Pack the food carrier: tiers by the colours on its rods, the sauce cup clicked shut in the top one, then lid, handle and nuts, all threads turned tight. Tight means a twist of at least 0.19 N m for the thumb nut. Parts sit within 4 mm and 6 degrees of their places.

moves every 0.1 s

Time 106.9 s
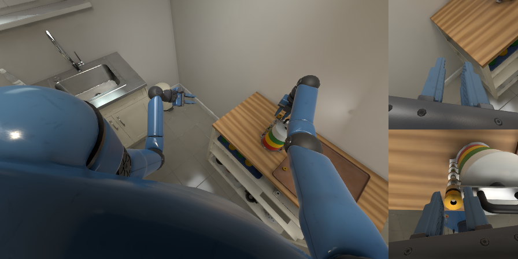C560 R624664367500600500580499440031e590606294 L502656390581550530498553415026e457648296

R500500500500498501500
R500499500
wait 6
R500498500
hold
hold
R500498501501524500500
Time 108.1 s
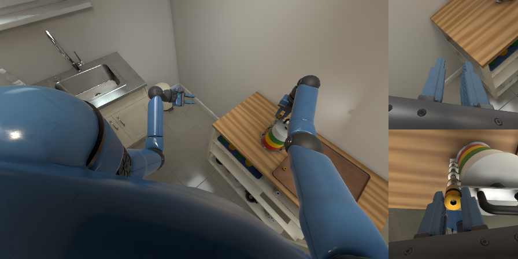C560 R624664367500600499580500440024e591606294 L502656390581550530498553415026e457648296

R500498501500547500500
R500498501500554500500
R500498501500555499500
R500498501500555499500
R500498501500555499500
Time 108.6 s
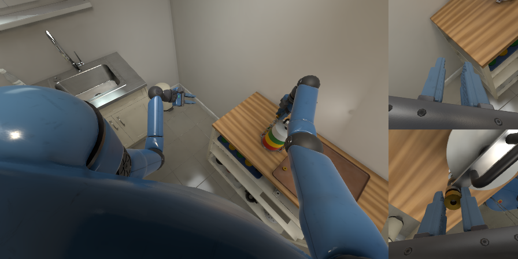C560 R624664367500600500506500400024e591606294 L502656390581550530498553415026e457648296

R500498501500555500500
R500498501500555500500
R500498502500555500500
R500498502500555499500
R500498501500555499500
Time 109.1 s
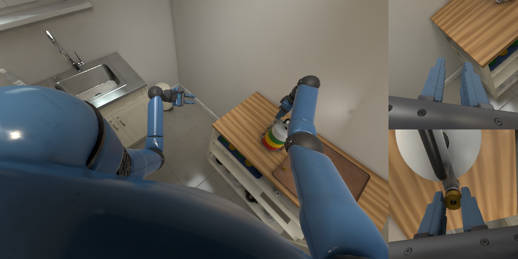C560 R624664367500600499411499454024e591606295 L502656390581550530498553415026e457648296

R500498502501555500500
R500498502501555500500
R501498502500555499500
R501498502500556499500
R501498502501555499500
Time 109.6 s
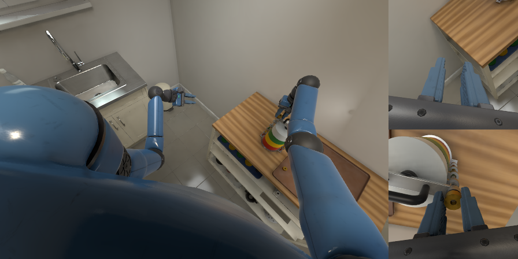C560 R624664367500600499416500554024e591606295 L502656390581550530498553415026e457648296

R501499501501555499500
R501499501500555499500
R501498501500555499500
R501498501500555499500
R502498501500555500500
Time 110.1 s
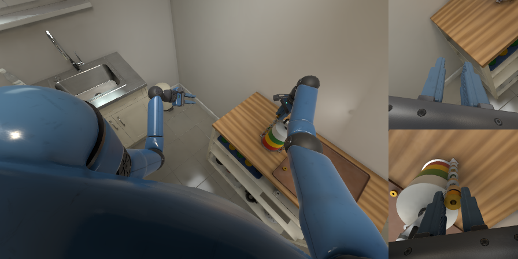C560 R624664367500600500494500600024e591606294 L502656390581550530498553415026e457648296

R502498501500555500500
R501499500500555499500
R501499499500556499500
R501498499500555500500
R501499499500555500500
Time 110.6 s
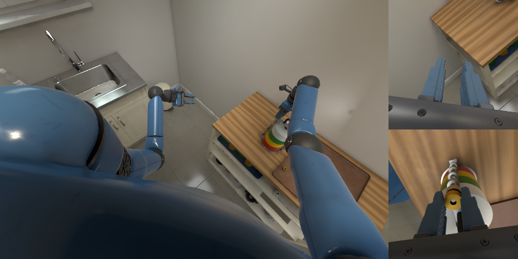C560 R624664367500600500588500547024e591606294 L502656390581550530498553415026e457648296

R500499499500555500500
R500499499500551500510
R500498499500532500506
R500498498500507500500
R500498498500479500500
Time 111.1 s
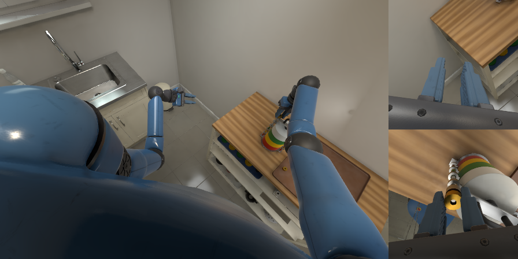C560 R624664367500600500598500480028e590606294 L502656390581550530498553415026e457648295

R500499499500456500500
R499500499500447500500
R499500500500445500500
R500500500500445500500
R500500500500445500500
